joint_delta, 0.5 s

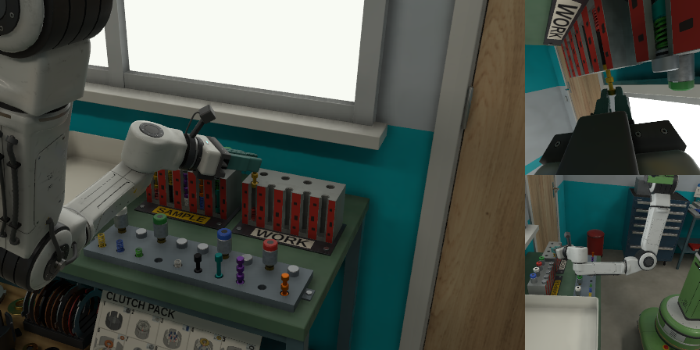R joints -88 18 84 87 -86 -52 -104, 851 -18 949, 67 -67 -31, 71 70 1, 13. Torso joints 548. Base. Camera -131 -412 1434, 84 32 -44, 36 -93 2

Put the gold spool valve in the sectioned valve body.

R501491497479492500527496 B500500500
